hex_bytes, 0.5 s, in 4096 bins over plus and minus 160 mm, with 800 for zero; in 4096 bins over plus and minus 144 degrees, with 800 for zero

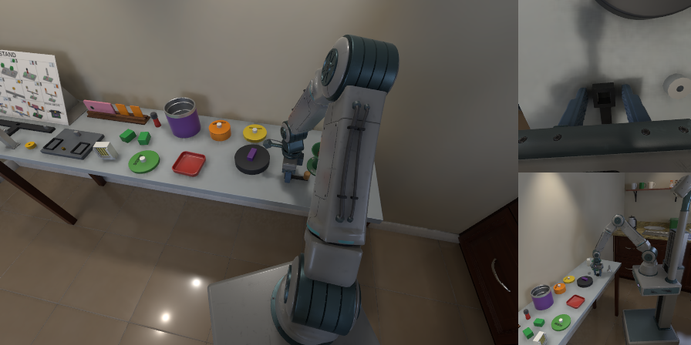R 114 702 559, 2 100 0, 19 -1 98, 46. Base. Head -15 51. Camera 1514, 0 78 63, 100 0 0

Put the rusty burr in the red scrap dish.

7FF7FC6DA800800800B1A800800800800800
